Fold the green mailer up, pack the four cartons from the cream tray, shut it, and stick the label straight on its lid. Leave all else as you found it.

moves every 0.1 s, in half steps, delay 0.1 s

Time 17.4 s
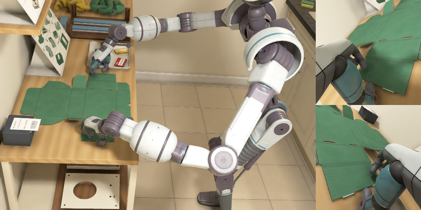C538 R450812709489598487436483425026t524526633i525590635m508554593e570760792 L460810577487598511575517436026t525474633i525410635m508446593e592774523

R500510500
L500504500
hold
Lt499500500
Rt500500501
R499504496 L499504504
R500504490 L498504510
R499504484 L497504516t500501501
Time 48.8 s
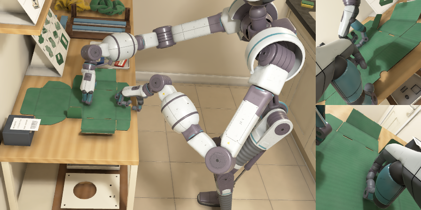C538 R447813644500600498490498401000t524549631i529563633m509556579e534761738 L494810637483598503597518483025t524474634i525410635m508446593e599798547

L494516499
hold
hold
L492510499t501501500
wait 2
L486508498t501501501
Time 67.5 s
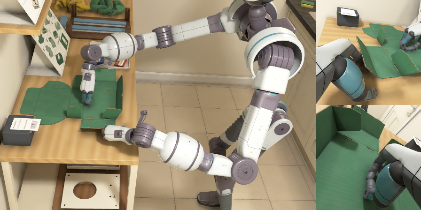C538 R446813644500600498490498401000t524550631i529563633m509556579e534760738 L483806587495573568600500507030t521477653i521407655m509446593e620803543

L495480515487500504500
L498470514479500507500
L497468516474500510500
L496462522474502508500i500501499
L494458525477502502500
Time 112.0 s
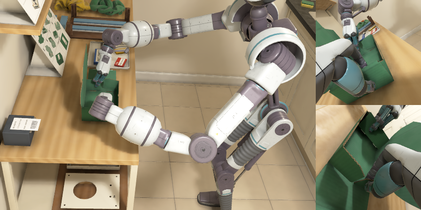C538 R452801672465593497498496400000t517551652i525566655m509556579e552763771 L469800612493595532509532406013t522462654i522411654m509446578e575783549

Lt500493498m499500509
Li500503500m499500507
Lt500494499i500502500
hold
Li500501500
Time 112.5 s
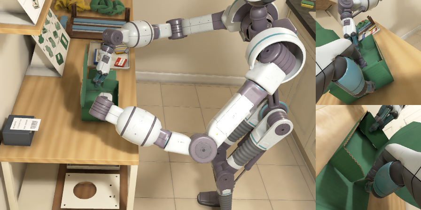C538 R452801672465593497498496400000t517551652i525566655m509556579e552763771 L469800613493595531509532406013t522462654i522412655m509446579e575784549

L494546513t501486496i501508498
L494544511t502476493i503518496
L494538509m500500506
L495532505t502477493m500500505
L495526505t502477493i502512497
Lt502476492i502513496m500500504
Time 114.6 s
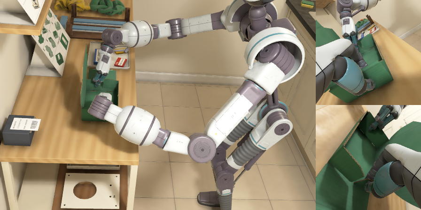C538 R452801672465594497498496400000t517551652i525566655m509556579e552763771 L469800612496595530509530405005t522458654i524422653m509444580e574783548

Lt505462483i505525490m500500499
hold
hold
L495504503
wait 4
L496510501
L496516501
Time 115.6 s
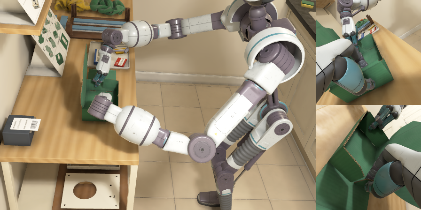C538 R452801672465594497498496400000t517551652i525566655m509556579e552763771 L469800612496595530509530405004t523457653i526422653m509443579e574783548

L495522503
L497526506
L497532508
L496536510
L496540512
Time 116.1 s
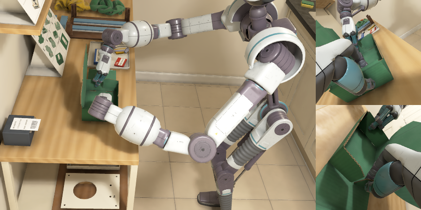C538 R452801672465594497498496400000t517551652i525566655m509556579e552763771 L469800612495595530509530405005t523457653i526422653m508442578e574783549

L496544512
L496544512
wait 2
L496546514t501481494i501513496m500501501
L496548514t500499500i500501500m500500501
Lt500501500i500499500
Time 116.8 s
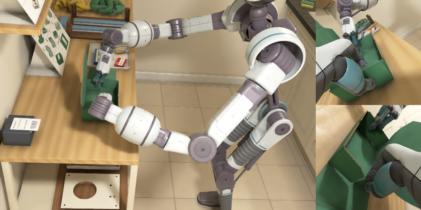C538 R452801672465593497498496400000t517551652i525566655m509556579e552763771 L468800612494595530509531405007t523459654i526422653m509442577e574783549

Lm500500501
Lt500498499i500499500
Lt500498499i500499500m500500502
Lt500499499i500497500m500500503
Lt500498499m500501503
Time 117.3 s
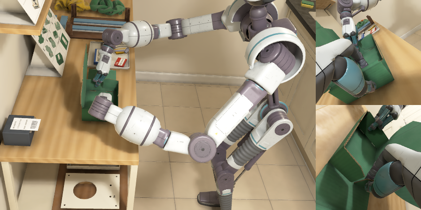C538 R452801672465593497498496400000t517551652i525566655m509556579e552763771 L468800613494595531509531405012t523463654i526419653m509442576e574783549

Lt500497499m500500505
Li499500500m500499506
Lt500496499i500502500m500499507
Lt500496499i500503500m500500506
Lt498499500i497496502m500503519
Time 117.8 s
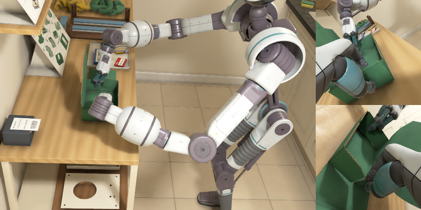C538 R452801672465593497498496400000t517551652i525566655m509556579e552763771 L468801612494595531509532406012t523463653i525419654m509442577e574783549

L497542506t499497499i498498500m500503517
L497538504t500486496i500510497m500502513
L497536506t502473491i503525492m499498505
L495530505t503468487i505532488m499498500
L495526505i505526490m500498499
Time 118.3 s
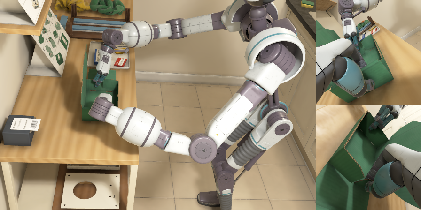C538 R452801672465594497498496400000t517551652i525566655m509556579e552763771 L469800611494595532509532406000t522456652i524427652m509445582e575784548

L495524505t503470487i504523490m500500498
L495520505m500500498
L497518506
L497514504m500501498
L497510504
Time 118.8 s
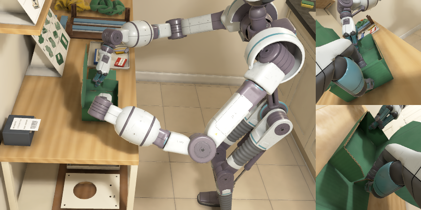C538 R452801672465594497498496400000t517551652i525566655m509556579e552763771 L469800611495595530509530405000t522455651i524427652m509443580e574783548

L496508501
hold
L498506502
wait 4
L496504499
hold
hold
L496504499
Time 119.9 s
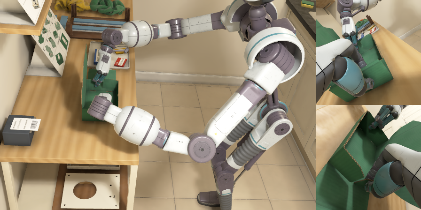C538 R452801672465594497499496400000t517551652i525566655m509556579e552763771 L469800611496595530509530405000t522455651i524427652m509444579e574783548

hold
hold
hold
L496504499
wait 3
L496510501
L495518503
L495522505
L497526508
L496530510
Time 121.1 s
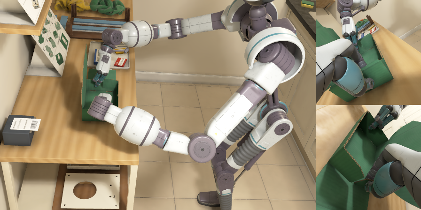C538 R452801672465594497499496400000t517551652i525566655m509556579e552763771 L469800611496595530509531405000t522455651i524427652m509444579e574783549

L496536510
L496540512
L496542514
hold
hold
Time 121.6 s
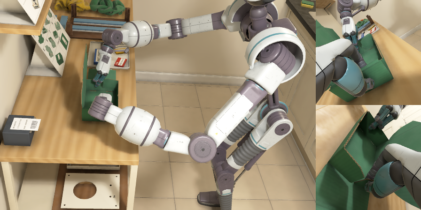C538 R452801672465594497498496400000t517551652i525566655m509556579e552763771 L469800611495595530509531405000t522455651i524428652m509443578e574783549

L496544514t501485495i502512496m500500501
L496546514t500499500i500500501
Lt500501500i500499500m500500501
L496546514
Lt500499499i500499499
Lt500498499i500498500
Lt500498499
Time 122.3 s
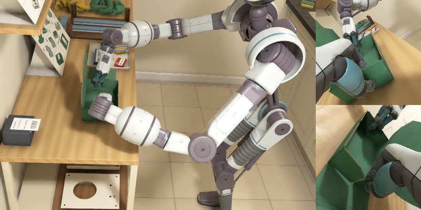C538 R452801672465593497498496400000t517551652i525566655m509556579e552763771 L468801612494595531509531406005t522460652i524426652m509443576e574783549

Li500500501
Lt500497499i500502500m500500504
hold
Lt500496499i500502499m500500505
L497544508t499504502i499494503m500503518
L497540506t499505502i499495503
L497534504i499497502
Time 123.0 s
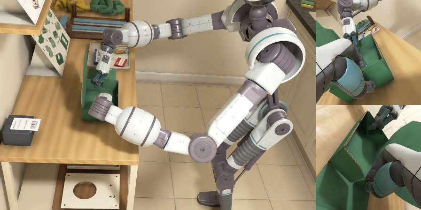C538 R452801672465593497498496400000t517551652i525566655m509556579e552763771 L468800612494595532509532406008t522463653i524422655m509448581e575783549

L497530504i500503500m499498512
L497528506i501505500
L494526509i500502500
L494524509t500490498i501507498m500498506
L496522510t502478494i503518493m500498502
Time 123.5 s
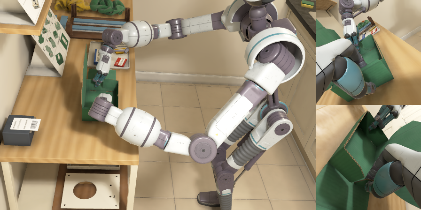C538 R452801672465594497498496400000t517551652i525566655m509556579e552763771 L469800611494595532509532406007t522464653i524424655m509448587e575783548

L497518508t503467488i505529487m500498499
L497514506t503472488i506531486m500499498
L498512502t503472488m500500497
L500510502m500500496
L496510501t505472488
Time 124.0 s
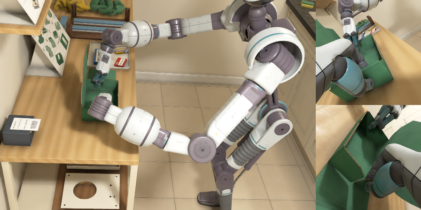C538 R452801672465594497498496400000t517551652i525566655m509556579e552763771 L469800611496595531510531405000t519455651i525428653m509446582e574783548

Lt507472488m500499497
hold
hold
L494508499
L494506499
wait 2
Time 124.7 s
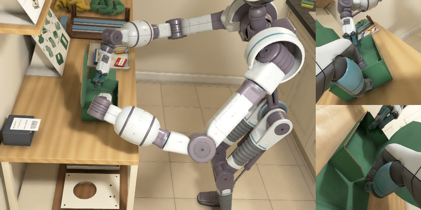C538 R452801672465594497499496400000t517551652i525566655m509556579e552763771 L469800611497595530509531405000t519454651i524428654m509445579e574783548

hold
Lt509472488m500499499
L496504499
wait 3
L496512501
L497518504
L497522506
L497528508
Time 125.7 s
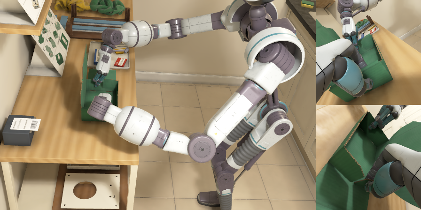C538 R452801672465594497499496400000t517551652i525566655m509556579e552763771 L469800611496595531510531405000t519454651i524428654m509444579e574783548

L496532510
L496538512t506473489
L496540514
L496544514
hold
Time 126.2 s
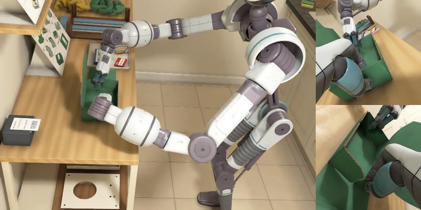C538 R452801672465594497498496400000t517551652i525566655m509556579e552763771 L469800611495595531510531405000t519454651i524428653m509444578e574783549

L496544514
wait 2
L495546515t503486495i503515494
L495548515t500499500i500501500
L495548515t500501500i500499500
hold
Lt500498499i499498500
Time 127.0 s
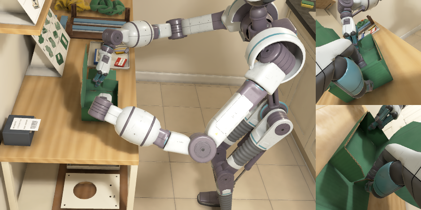C538 R452801672465593497498496400000t517551652i525566655m509556579e552763771 L468800612494595531509531405003t519459651i524428653m509443575e574783549

Lt500498499
Lt500500499i499496500
hold
Li500498500m500501504
Lm500501505
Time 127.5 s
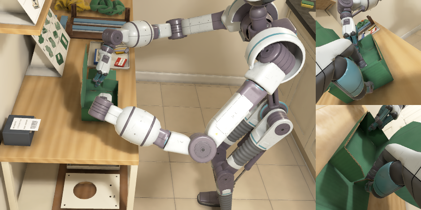C538 R452801672465593497498496400000t517551652i525566655m509556579e552763771 L468801612494595531509532406007t519461651i524424653m509444574e574784549

hold
L497544508t502505502i499498501m499502519
L497540504i499499501
L498534502i500500501
L498530502i500503501
L497528506
L496526510i501505500
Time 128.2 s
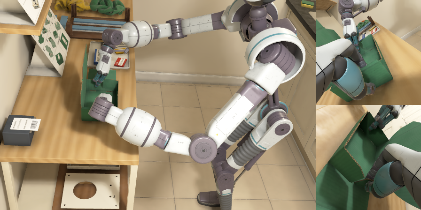C538 R452801672465594497498496400000t517551652i525566655m509556579e552763771 L469800611494595532509532406010t521466653i523423655m509448586e575783548

L496524510t501496500i501505499m500498507
L496522510t502485497i503514495m500498504
L497518508t503474492i504525489m500498500
L497516506t504469488i506532484m500499498
L498512502i506530486m500499497
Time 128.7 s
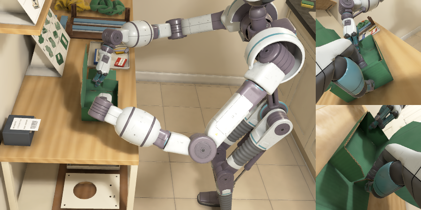C538 R452801672465594497498496400000t517551652i525566655m509556579e552763772 L469800611495595532509532406000t522456651i524429654m509447585e574783549

Lt503473489i506530486m500500497
L496510499m500500496
Lt503474489m500499497
Lm500499498
hold
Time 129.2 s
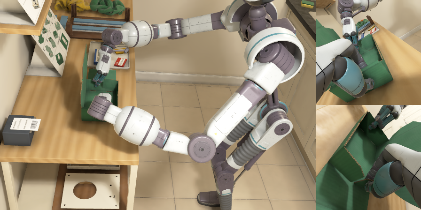C538 R452801672465594497499496400000t517551652i525566655m509556579e552763771 L469800611496595531510531405000t522455651i524429654m509445579e574783549

L498510500i506531485m500499498
hold
L498508500
L498506498
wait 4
L496504497
hold
hold
hold
L498510500
L498518502
L497524504
L497528506
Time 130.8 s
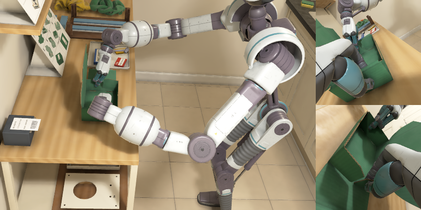C538 R452801672465594497499496400000t517551652i525566655m509556579e552763771 L469800611496595531510531405000t522455651i525429654m509444578e574783549

L497532508
L497538508
L496540510
L496544512
hold
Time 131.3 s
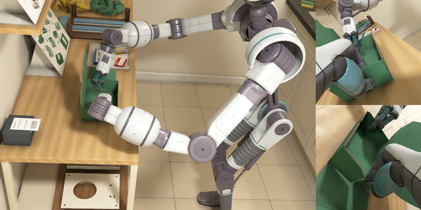C538 R452801672465594497498496400000t517551652i525566655m509556579e552763771 L469800611495595531510531405000t522455650i525429654m509444578e574783549

hold
L496546512t501487496i502516494
L496548512t500499500i500501500
Lt500501500i500499500
hold
Lt500499500i500499500
Li500498500
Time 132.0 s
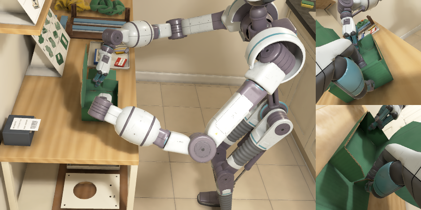C538 R452801672465593497498496400000t517551652i525566655m509556579e552763771 L468801612494595531509531405004t522459651i524428654m509443575e574783549

Lt500501499i500496500
hold
Lm500501504
hold
Lm500501505
L499544506t499506503i499499501m500502519
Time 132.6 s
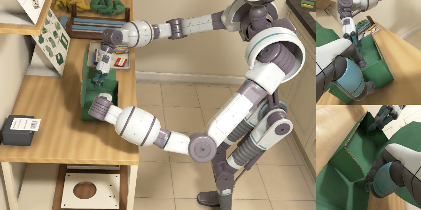C538 R452801672465593497498496400000t517551652i525566655m509556579e552763771 L468801612494595531509532406007t522462650i524424654m509444575e574784549

L500540502i499500501
L498534500
L497532504i500503501m499498512
L497528508t500498500i500499500
L496526510t501489498i501509497m499498506
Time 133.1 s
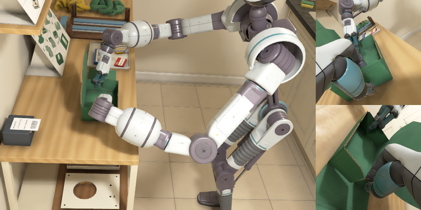C538 R452801672465594497498496400000t517551652i525566655m509556579e552763771 L469800610494594532509533406011t521467653i523423656m509448586e575784548

L496524510t502478494i503520492m500498502
L496522510t504468489i506531487m500498499
L495518505t503473489i506531486m500499498
L496514501i506530486m500499498
L496510499t503474489m500499497
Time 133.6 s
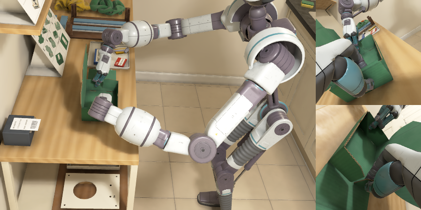C538 R452801672465594497498496400000t517551652i525566655m509556579e552763771 L469800611495595531509532406000t522455651i524428653m509446583e574783549

hold
Lm500499497
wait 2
L498506500
hold
L498506498
hold
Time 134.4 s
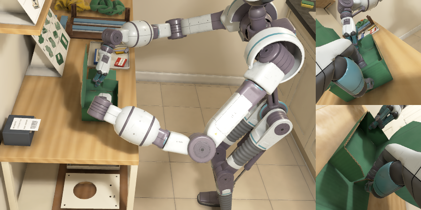C538 R452801672465594497499496400000t517551652i525566655m509556579e552763771 L469800611496595530510531405000t522454650i524428654m509444579e574783548

hold
R496522501 Lt502487495i503516494
R496512501 L496508499t500501500i500501500
R496504501 L495516503i500499500
R496496501 L497526506
R496496499 L499530508t500501500
L499536508i500499500
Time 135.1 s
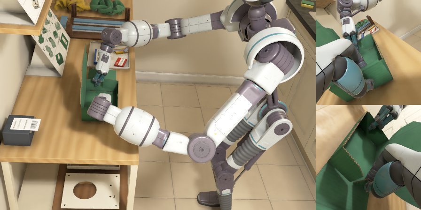C538 R452800672466594497499496400000t518550652i525566655m509556579e552762771 L468800611496595531509531405001t523456651i524426654m509444578e574783549

L498540510t499505500i499495500m500501502
L499542508t499511501i499489500m500504507
L501544508t498516502i498488501m500502510
L501546506t499513502i499491501m499501518
Lt500505501m499499519
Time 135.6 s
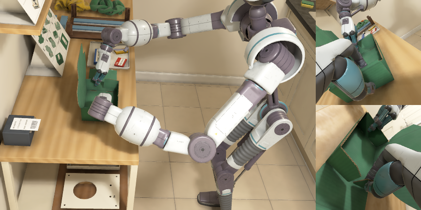C538 R452800672466594497499496400000t518550652i525566655m509556579e552762771 L468800612494595531509532406019t521470652i523415654m509447578e575784549

L499546508
R496504501 L498536510m499497516
L499524506m499497515
L500514502m499495515
L498504498m500494511
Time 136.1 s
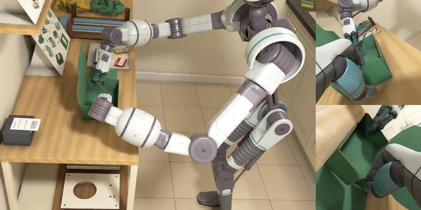C538 R452800673466594497498497400000t519550652i525566655m509556579e552762772 L468800611494594532509533406022t521472653i523412655m508447595e575784548

L499496496m500495510
L498492498m500496508
L498494498m500497504
Lm500498501
Li499503499m500499498
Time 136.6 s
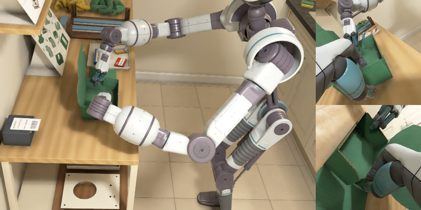C538 R451800673466594497498497400000t519550652i525566655m509556579e552762771 L468798610496595531509531405026t521472653i522410655m508442605e574782548

Li499504499m500500497
Li500504499m500501496
Lm500501496
Rt506533485 L502504500m499501496
L504504501m499501495
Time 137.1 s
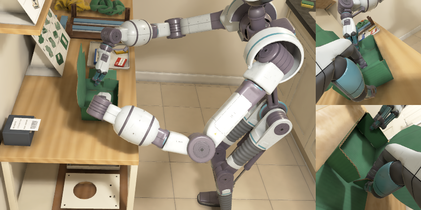C538 R451800672466594497499497400000t518550652i525565655m509556579e552762771 L468798610497595531509531405025t521472653i522412654m508443599e574782548

L504504501m500501497
Lm501501497
hold
Li499501500m500501498
Lm500501498
L502504500t500498500i499499500m500502498
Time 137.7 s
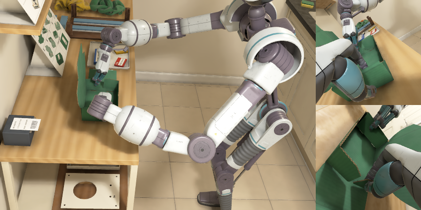C538 R451800672466594497499496400000t517550652i525565655m509556579e552762771 L469798610497595531510531405024t521472653i522413654m508444594e574782548

L504508503t500496500i500498500m500501499
L506512503
L503514505t500497500
L501514504t500497500i500499500
L501516504t500497500
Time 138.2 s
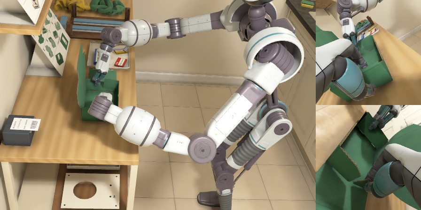C538 R452800672466594497499497400000t517550652i525565655m509556579e552762771 L469799611496595531509531405020t521468653i522410654m509445592e575783548

hold
Lt500497500
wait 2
Lt500498500
hold
Lt500498500
Lt500498500
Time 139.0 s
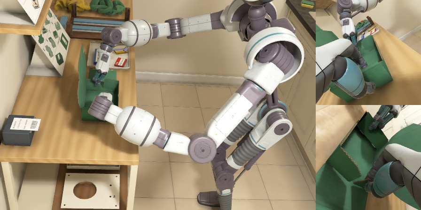C538 R452800672466594497499497400000t517550652i525565655m509556579e552762771 L469799611496595531509531405014t522462653i522409655m509445591e575783548

hold
Lt499498500
hold
Lt500498500
hold
Lt500498500
hold
Lt500498500
hold
Lt500498500
hold
Lt500498500
hold
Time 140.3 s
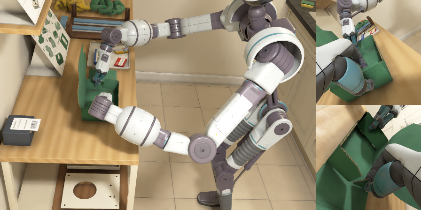C538 R452800672466594497499497400000t517550652i525565655m509556579e552762771 L469799611496595531509531405009t522456653i522409655m509445591e575783548

Lt500501500i500502500
Lt501487495i502516497m500501499
Lt503474490i504528493m500500496
Lt504468486i505532490
Lt504469486i504523492m500500496
Lt504468486i504524492m500500496
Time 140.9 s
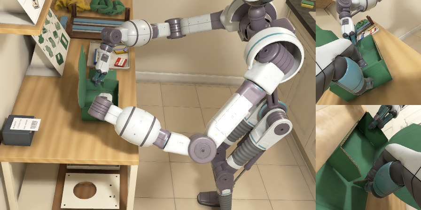C538 R452800672466594497499497400000t517550652i525565655m509556579e552762771 L469799611496595530509531405000t522451651i524421653m509444587e575783548

hold
Lm500500496
L499508504t504472487i505525491m500500496
hold
Li504526490m500500497
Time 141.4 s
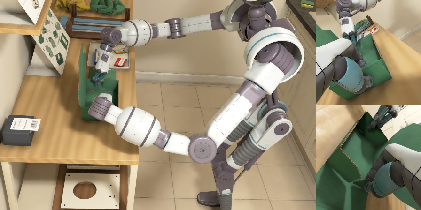C538 R452800672466594497498497400000t517550652i525565655m509556579e552762771 L469800611496595531510531405000t523448651i525420654m509444580e575783548

hold
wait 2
L500508500504500499500
L500508498508500499500
L501508496510500502500
L499508496510500502500
